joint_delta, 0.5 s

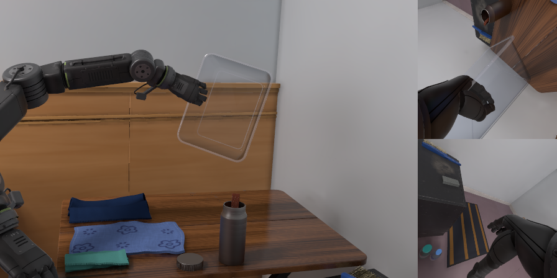R joints 129 4 -114 119 -100 69 -63, 406 65 697, 0 0 -100, 100 0 0, 81, tips 13 -10 103, 18 89 104, 3 90 105, -11 90 102, -24 88 86. L joints 33 120 -33 74 92 -37 -73, 354 801 930, 12 95 -28, -92 21 33, 0, tips 14 -36 103, 18 -45 104, 4 -43 105, -11 -42 102, -23 -42 92. Torso joints 376. Camera 877 -448 1098, -36 91 -21, 93 37 5

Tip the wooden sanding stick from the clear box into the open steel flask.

done
